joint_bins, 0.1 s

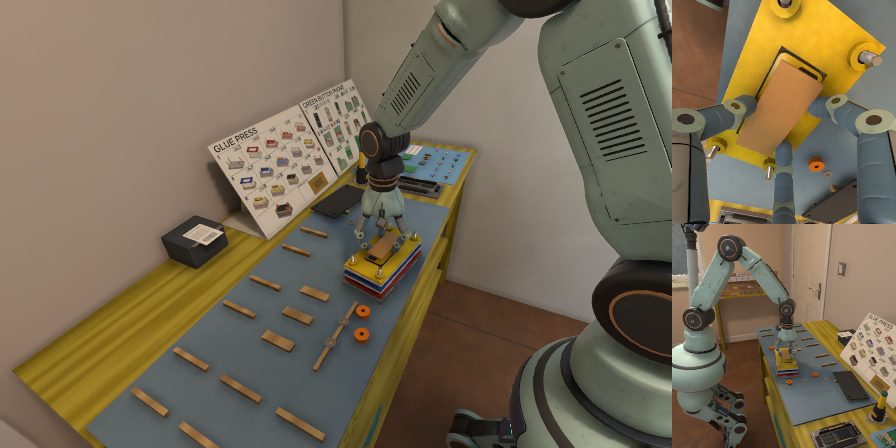R joints 22 19 115 4 38 -17, 381 -167 97, -1 -1 -100, 99 -15 -1, 52, tips 0 -36 146, 28 16 146, -29 16 146. Torso joints 243. Base. Camera 160 396 575, 43 -70 -58, -87 -49 -5

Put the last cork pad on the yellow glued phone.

128 128 128 128 127 128 66 128 128 128 128 128 128 128 128 128 128 128 128 128
